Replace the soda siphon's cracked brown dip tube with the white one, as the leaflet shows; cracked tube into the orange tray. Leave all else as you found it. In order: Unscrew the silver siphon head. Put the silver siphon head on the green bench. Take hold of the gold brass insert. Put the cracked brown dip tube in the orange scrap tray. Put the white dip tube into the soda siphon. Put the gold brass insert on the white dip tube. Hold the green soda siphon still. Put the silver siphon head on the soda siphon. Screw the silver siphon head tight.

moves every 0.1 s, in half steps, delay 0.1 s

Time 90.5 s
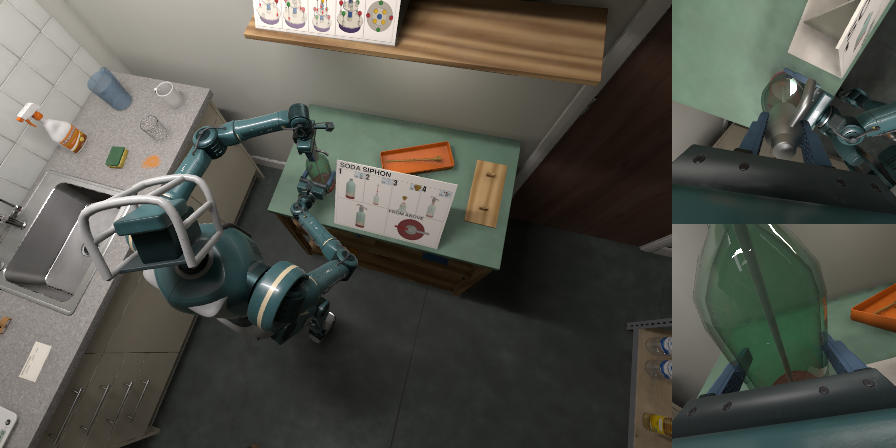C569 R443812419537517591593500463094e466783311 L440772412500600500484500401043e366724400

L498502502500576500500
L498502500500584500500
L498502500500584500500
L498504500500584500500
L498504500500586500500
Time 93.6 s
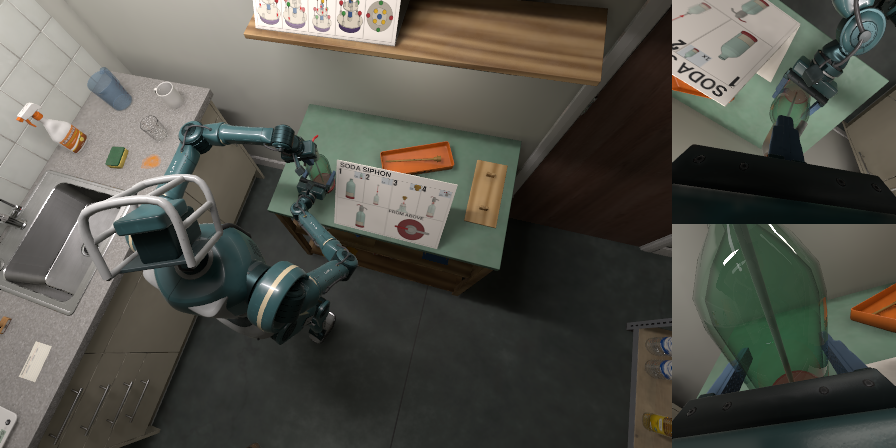C569 R443812419537517591593500463094e466783311 L438767401519597515402520498000e353722404

L464502578494478497500
L501500587496478500500
L534500583496478498500
L563500558497478496500
L581500530499478496500
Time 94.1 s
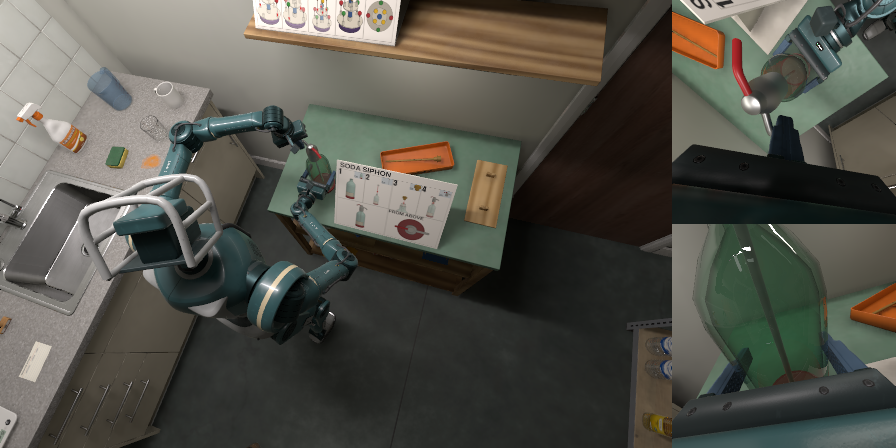C569 R443812419537518591593500463094e466783311 L433767420519597514405522477000e347723405

L586498490498478498500
L578498457499478496500
L551500430497478496500
L518502416497478496500
L482502415497480496500
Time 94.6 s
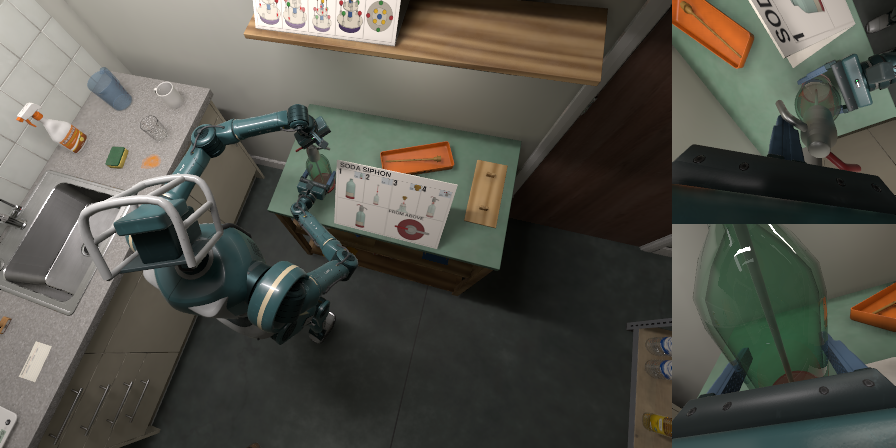C569 R443812419537517591593500463094e466783311 L451767417519597515412523459000e366722400

L451502427494480497500
L427502457494478497500
L415502489494478497500
L418502528494478497500e417514518
L434502558494478497500e434516510
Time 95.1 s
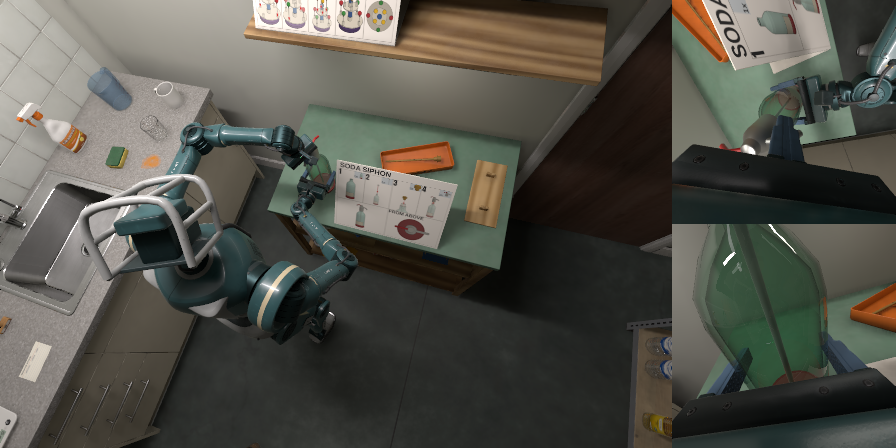C569 R443812419537518591593500463094e466783311 L438768401519597516424525439000e353724404

L466502580494478497500e467508504
L499502589496478498500
L535502577496478498500
L565498558496478498500
L581498526498478498500
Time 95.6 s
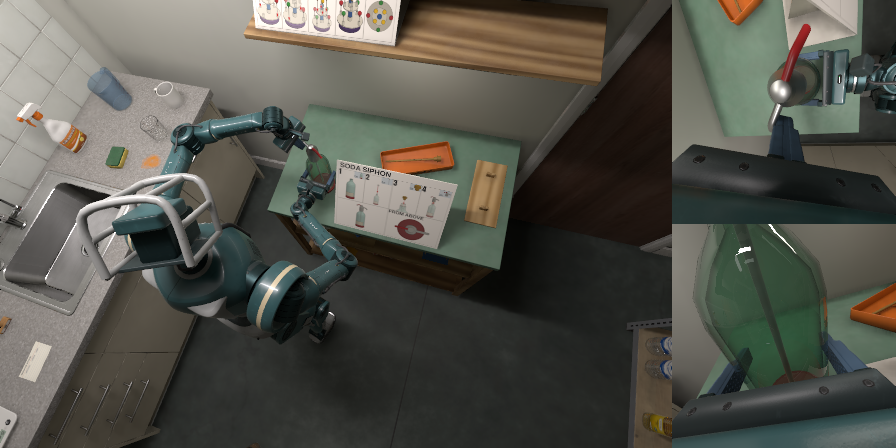C569 R443812419537518591593500463094e466782311 L432768420519597514439523424000e347726405

L586500492499478496500
L574500457499478496500
L553500430497478496500
L519500416497480496500
L483502413497480496500
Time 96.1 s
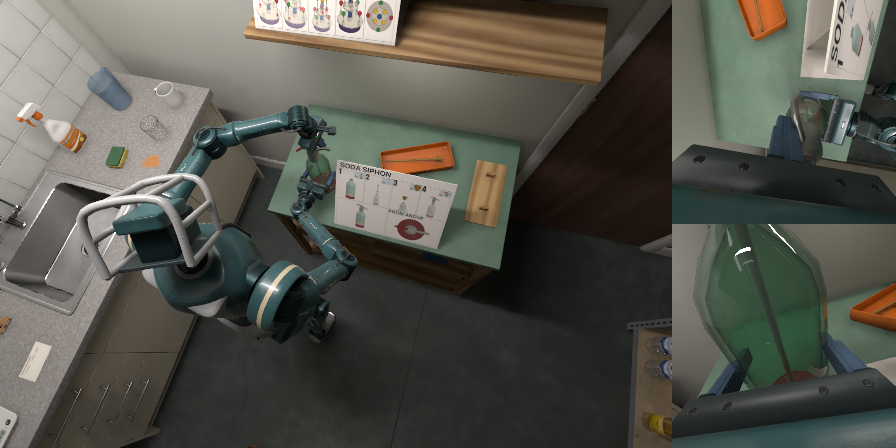C569 R443812419537517591593500463094e465782311 L452768415518597515458521412000e367725399

L448502429495478495500
L425502454494478497500
L414502491494478497500
L418502526494478497500
L436502561494478497500
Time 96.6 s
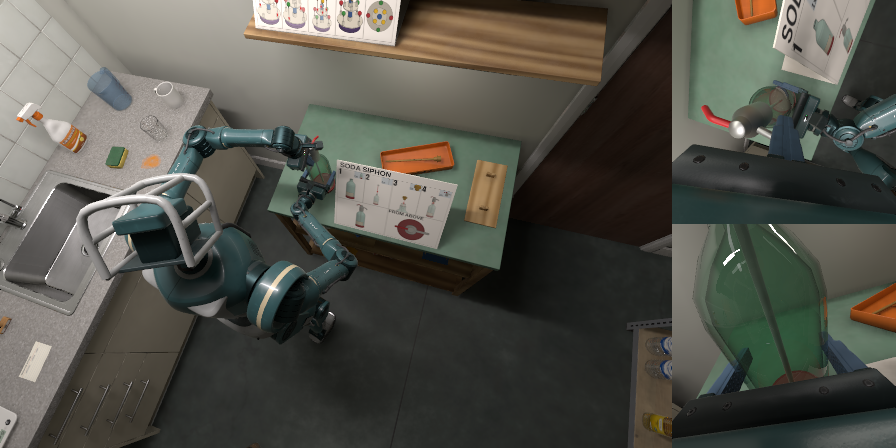C569 R443812419537518591593500463094e465782311 L438768401519597516477520405000e353727404

L464502580494478497500
L501502587496478498500
L534500581496478498500
L566500556496478498500
L581500528498480498500
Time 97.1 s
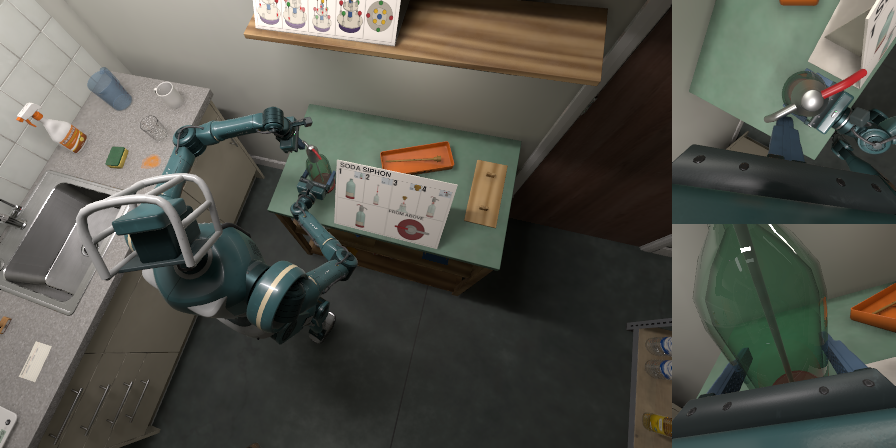C569 R443812419537518591593500463094e465782311 L432769420519597514498515401000e348728405

L577500499499482496500
L563494482498484498500
L536472482496490503500
L514448488491498511540
L490438485488500515540
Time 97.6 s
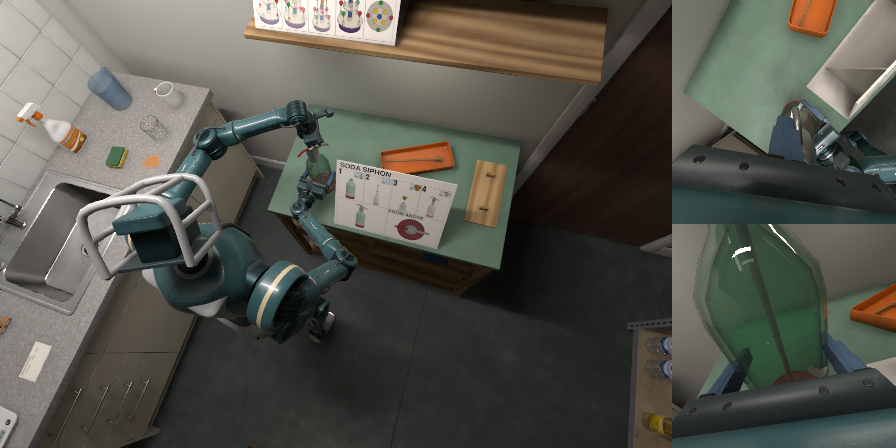C569 R443812419537517591593500463094e465782311 L449767421517598513513511401000e367725399

L471444476486500516540
L458464465486500516540
L457480460488500517539
L473492472493500511500
L491498489
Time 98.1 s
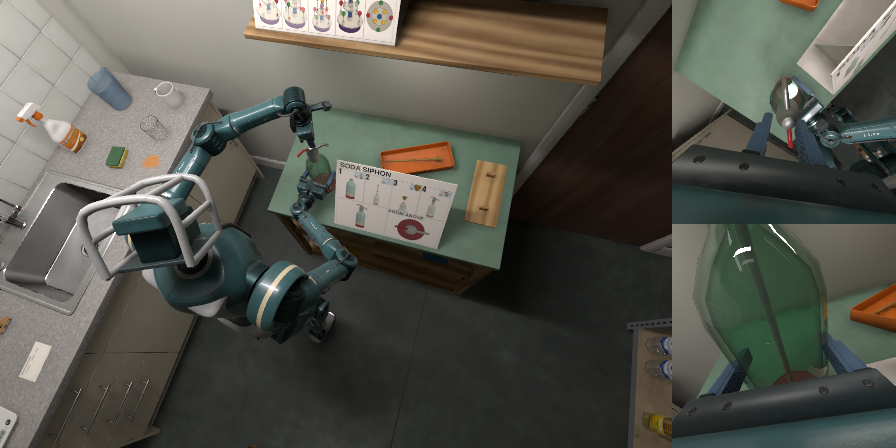C569 R443812419537517591593500463094e465782311 L442755413502600502512501401037e368717398

L498502498498500502500
hold
hold
L502530500500498500500
L500562500
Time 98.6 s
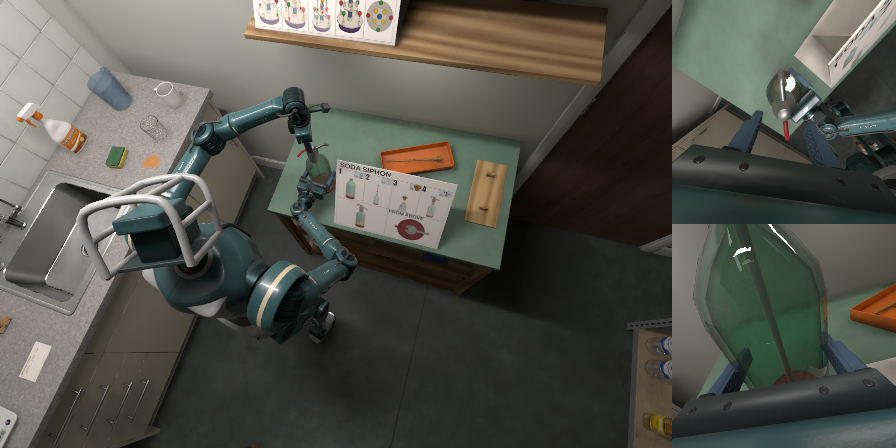C569 R443812419537517591593500463094e465782311 L440754412500600500512500401058e368717399

L500576500500498500500
L500572500
L500556498
L500538498
L500518500
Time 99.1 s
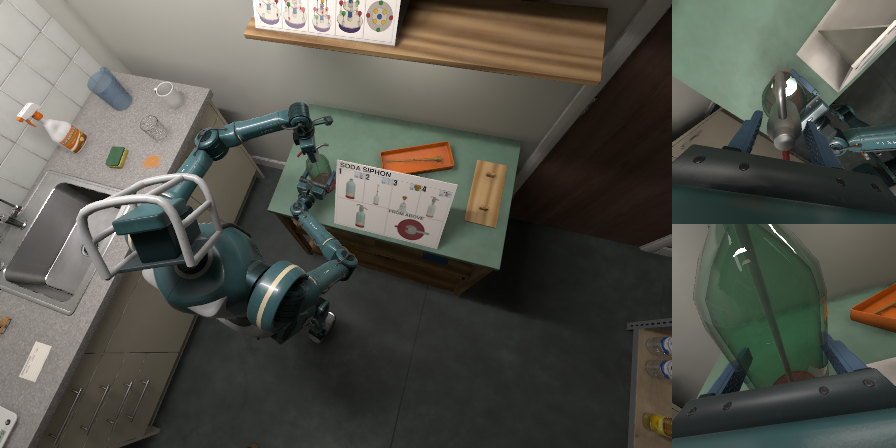C569 R443812419537517591593500463094e465782311 L441772412500600500513500401058e367726399

hold
hold
L500500500500500500474
hold
hold
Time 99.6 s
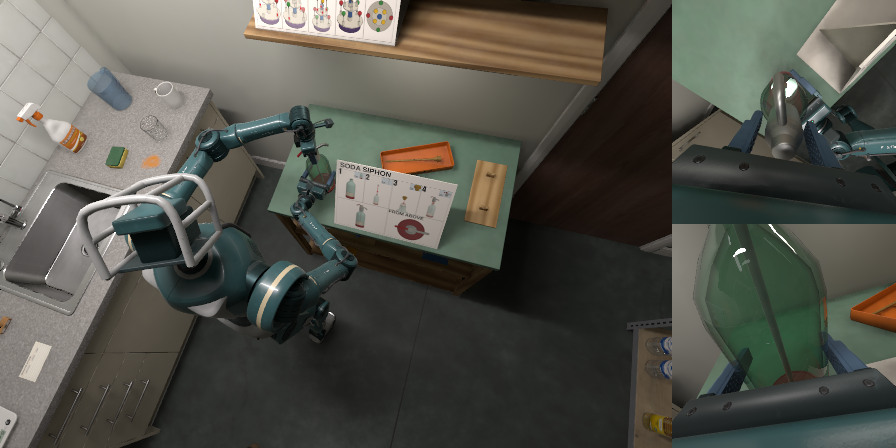C569 R443812419537517591593500463094e465782311 L441774412500600500513500401054e366728399

hold
hold
hold
L500500500500506500500
L500500500500530500500
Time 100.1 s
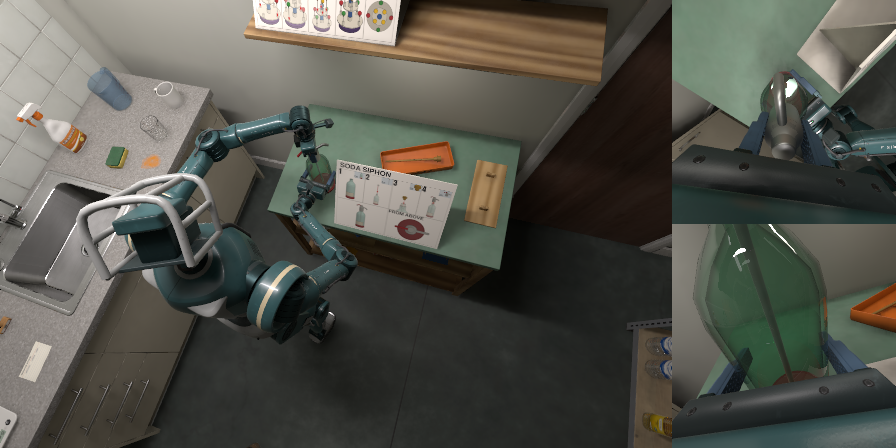C569 R443812419537517591593500463094e465782311 L441774412500600500513500401043e366728399

L500500500500554500500
L500500500500566500500
L500500500500568500500
L500500500500568500500
L500500500500568500500
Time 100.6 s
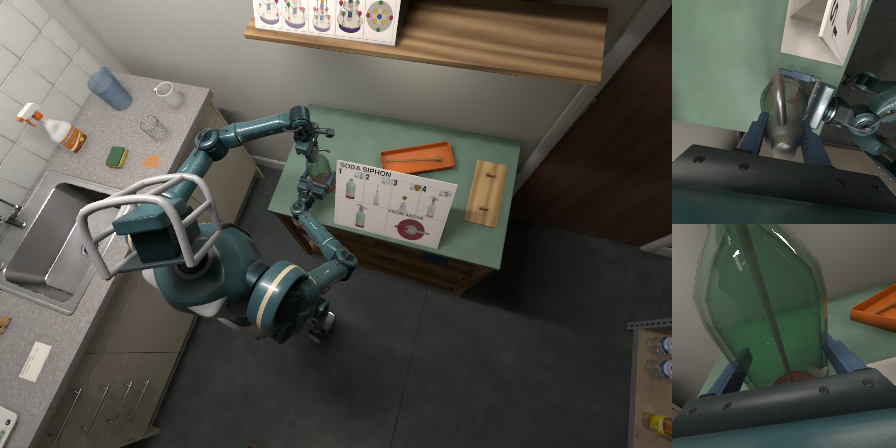C569 R443812419537517591593500463094e465782311 L441774412500600500461500408043e366727399

L500500500500566500500
L500500500500558500500
L500500500500536500500
hold
L500500500500506500500
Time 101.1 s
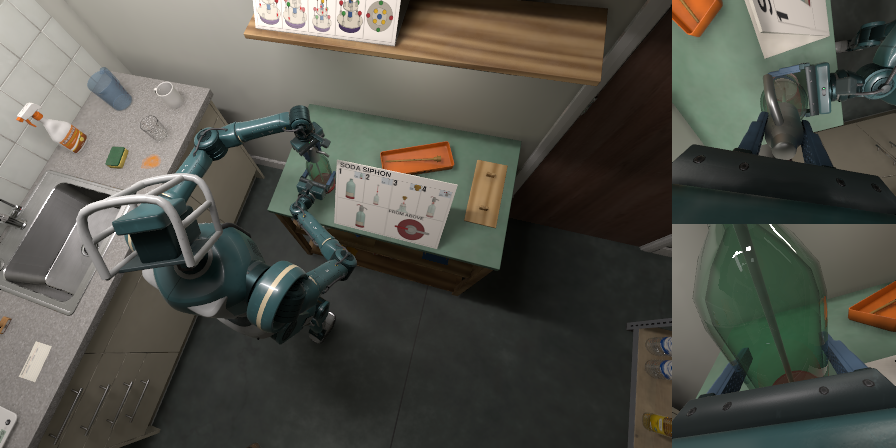C569 R443812419538518591592500461094e465782311 L441774412500600500426500433043e366726399

hold
hold
L500500500500504500518
hold
hold
L500500500
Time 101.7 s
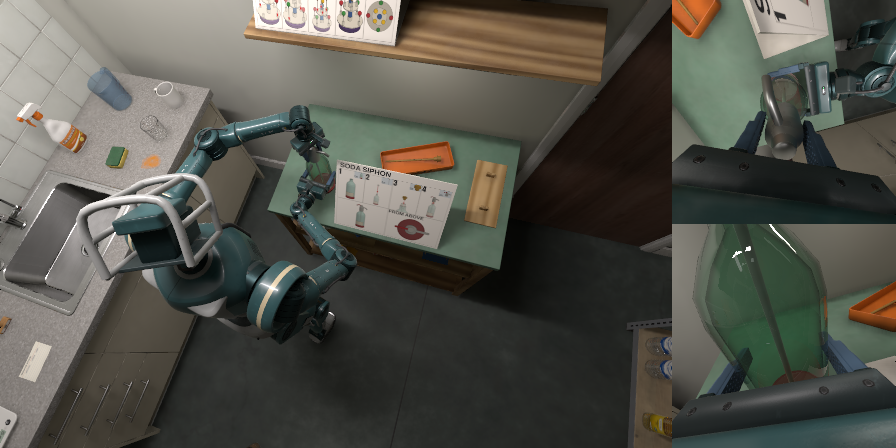C569 R443812419538518591592500461094e465782311 L441774412500600499425500434049e366726399

R500500500500498500517 L500498500500498500504
L500488500500488500500
L500474500500476500500
L500452500500456500500
L502434500500440500500
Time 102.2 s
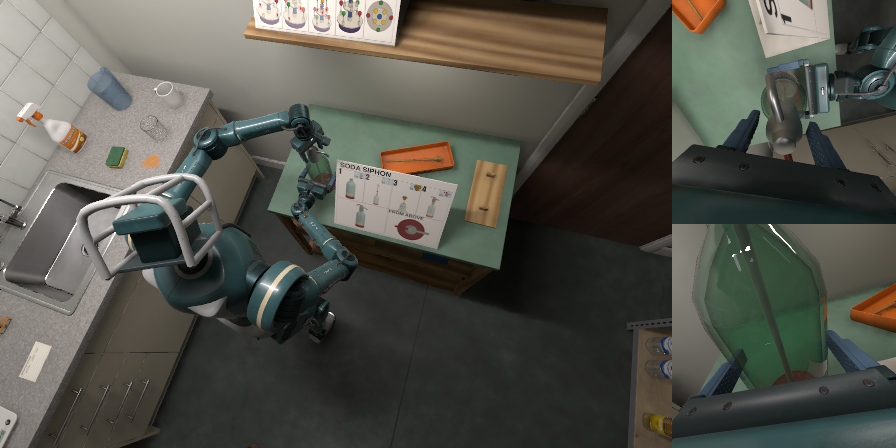C569 R443812419536518591593500463110e466782311 L441772412500600500429500430065e366725399

R495498489 L502432498500442500500
R491496477 L500442498502454498500e502480498
R483494456 L493454493507472493500
R477490441 L483466488512490485500
R474488434 L469476476517500476500
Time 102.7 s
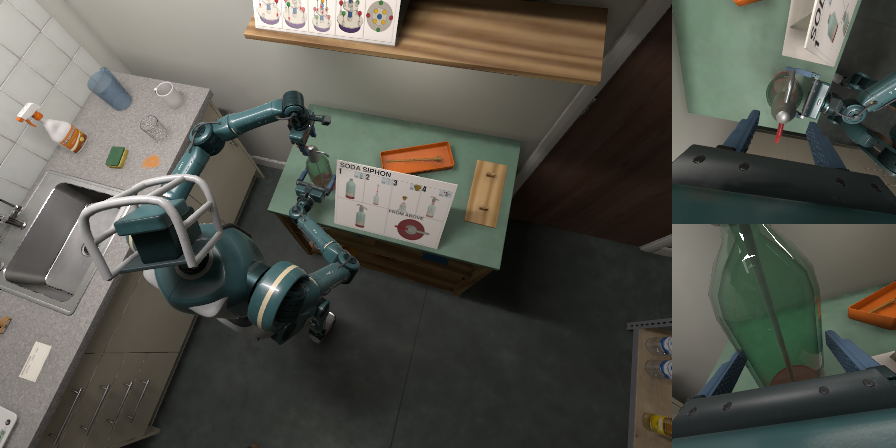C569 R442811416536518592593500463110e467784307 L440757411501600501467501405065e366718400

R474488434 L456486464522500470500
R474488434 L443488453524500469500
R472486430 L432486443522502470500
R473486428 L440488450517502476500
R474488432 L458494467510502485500
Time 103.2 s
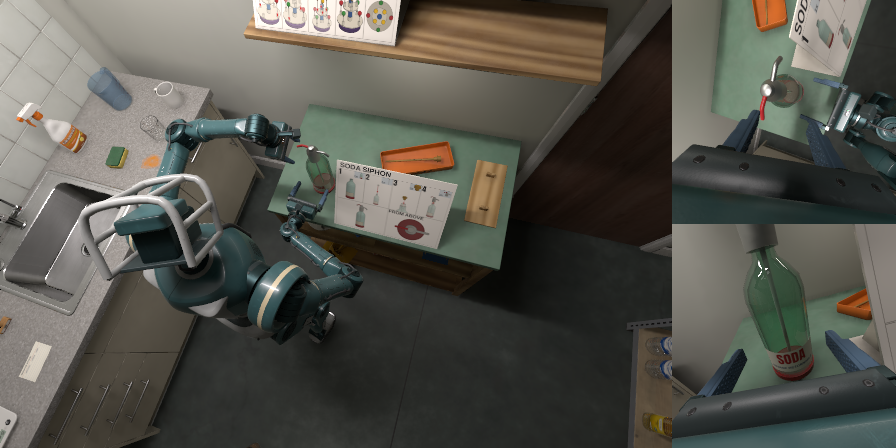C569 R434808395536518592593500463110e470787296 L427750401529593523474530408065e340721406

R480492447e501504476 L480500483505502493500
R486494464
R494496481
hold
hold
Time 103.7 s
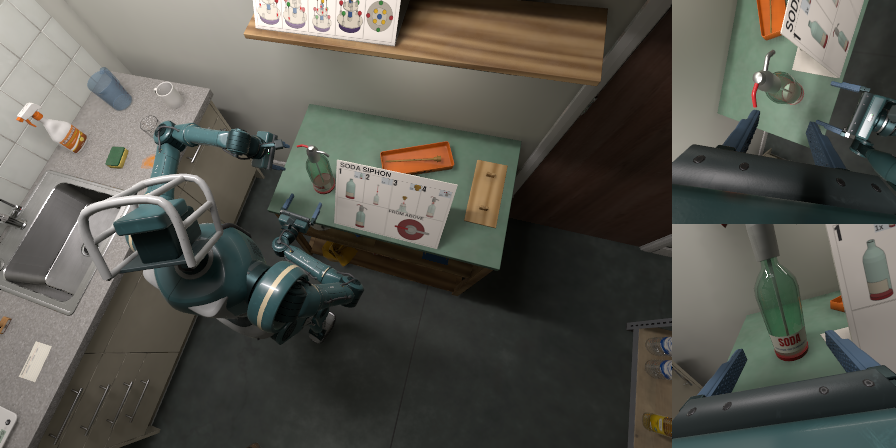C569 R429805383536518592593500463110e470789290 L421749397536589527476537410065e333722406

R500500502
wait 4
L498500500
hold
L500500500
hold
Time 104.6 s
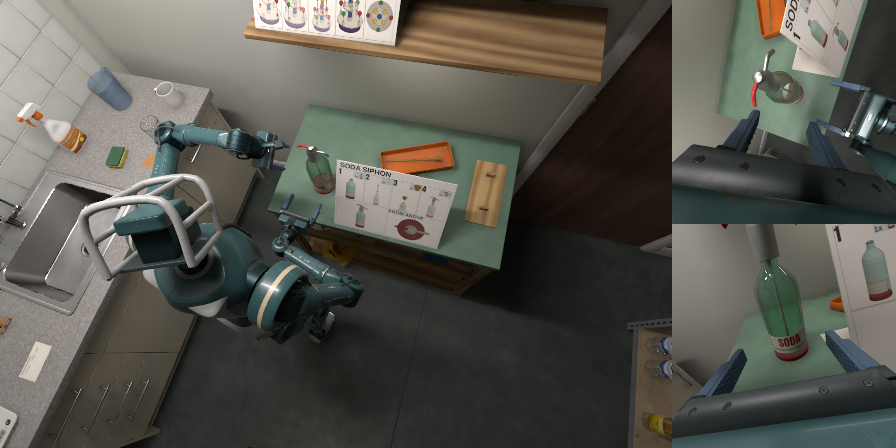C569 R429805383536517592593500463110e470789290 L421749397536589527476537410065e333722406

hold
hold
hold
hold
hold
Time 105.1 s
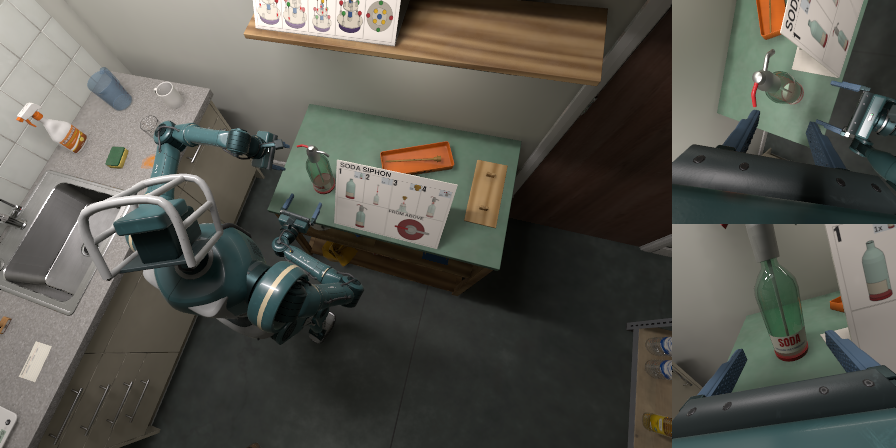C569 R429805383536517592593500463110e470789290 L421749397536589527476537410065e333722406

done
